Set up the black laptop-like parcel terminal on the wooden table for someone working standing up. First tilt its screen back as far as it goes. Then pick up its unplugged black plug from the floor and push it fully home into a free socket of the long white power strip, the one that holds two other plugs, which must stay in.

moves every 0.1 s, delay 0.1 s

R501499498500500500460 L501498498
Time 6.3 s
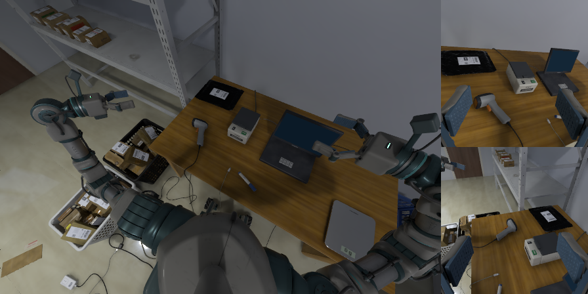C563 R566577302432526569570497571096e635627231 L417599353581525552558472423096e377654286 E523562

R505504502499502500460
R511513509497506500460
R518522516495511499460
R524529521494514499460
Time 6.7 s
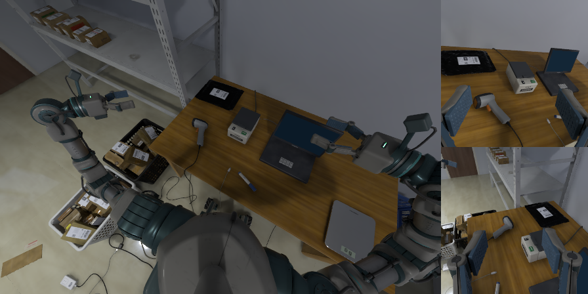C563 R569582305436528572575499566057e635628230 L417598353581525552558472423096e377654286 E523562

R527533524493515499460 L500498499
R529535526492517498473
R529536526492517498500
R529535525492517498500
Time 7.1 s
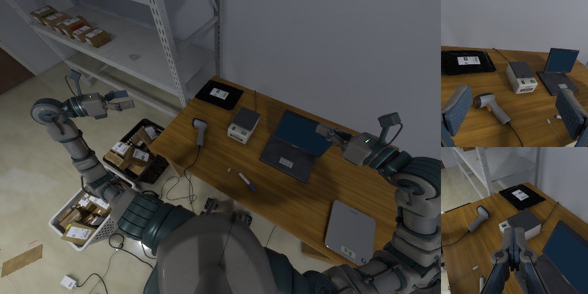C563 R580597316455538581588503547000e636630224 L417598353581525552558472423096e377653286 E523562

R530535525492517498500
R530535526493517499500
R529536526493518499500
R529536525492518498500
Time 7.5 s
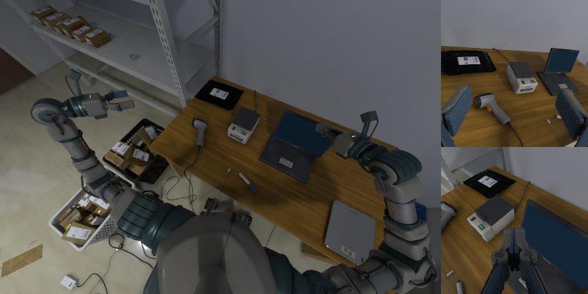C563 R593613328477549584597506524000e635633225 L417598353581525552558472423096e377653286 E523562

R529535525492517498500
R529535525492517498500
R528534524492517498500
R526532523493516498500
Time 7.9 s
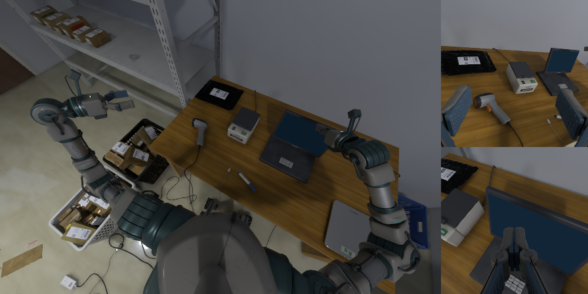C563 R605630340499560580600504498000e633636231 L416598353581525553558472423096e377653285 E523562

R523528520494514499500
R520524517495512499500
R516518513496510499500
R512513510497508499500
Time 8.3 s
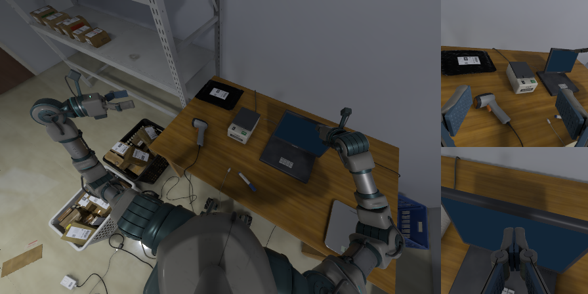C563 R615642348515567573598501479000e629639239 L417598353581525552558472423096e377653285 E523562

R507508505498505499500
R503503501
hold
hold
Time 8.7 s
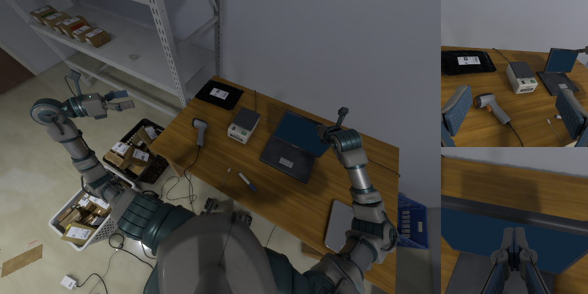C563 R617646351520568570596500473000e628640242 L417598352581525552558472423096e377654285 E523562

hold
hold
R500497498
hold
R501497498
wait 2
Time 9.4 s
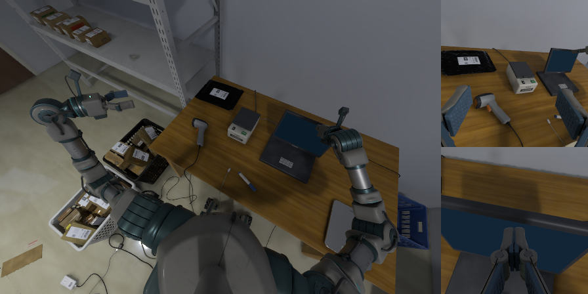C563 R617645350520568570596500473000e628640242 L417598352581525552558472423096e377654285 E523562

hold
R500500500
R499501501
R499502502
R499502503
R498503503
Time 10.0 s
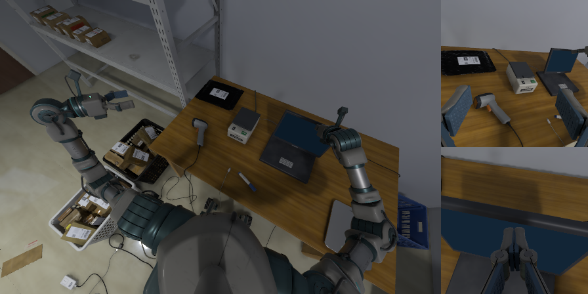C563 R617646351520568570596500473000e627640243 L417598352581525552558472423096e377654285 E523562

R498503502
R499502502
R500502502
R500502502
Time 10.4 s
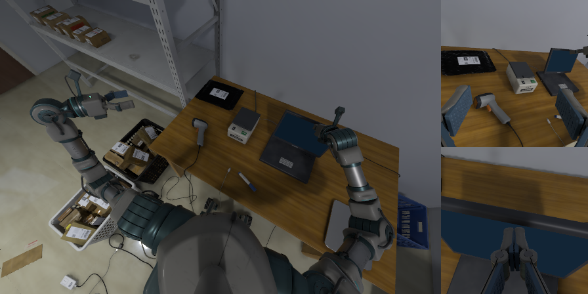C563 R616648353520568570596500473000e626641244 L417598352581525552558472423096e377654285 E523562

R499502503
R500500503
R502499503
R503499503
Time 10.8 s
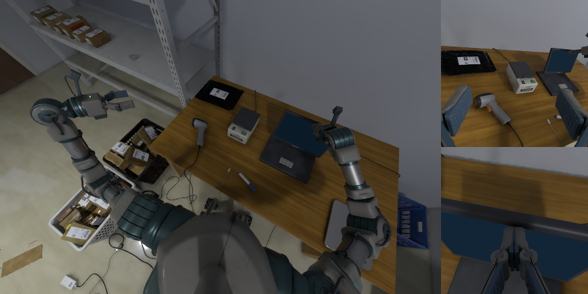C563 R616649355520568570596500473000e625641245 L417598352581525552558472423096e377654285 E523562

R504499504
R504499505
R505499506
R505499506
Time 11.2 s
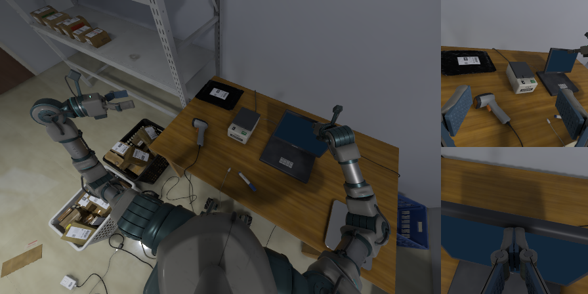C562 R617649357520568570596500473000e625641247 L417598353581525552558472423096e377654286 E523562

R504499505
R504500505
R505500505
R505500506
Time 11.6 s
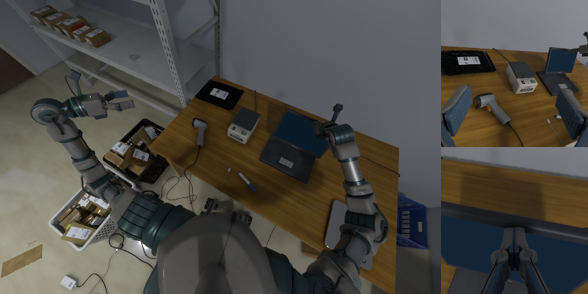C562 R618649359520568570596500473000e624641248 L417598353581525552558472423096e377653286 E523562

R505500506
R504500505
R504501505
R504501505
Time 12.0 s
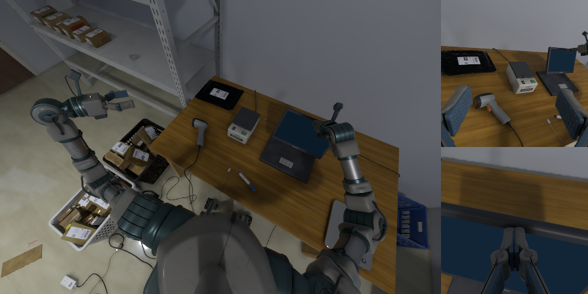C563 R619650361520568570596500473000e624641250 L417598353581525552558472423096e377653286 E523562

R504501505
R504501505
R504502505
R504502505
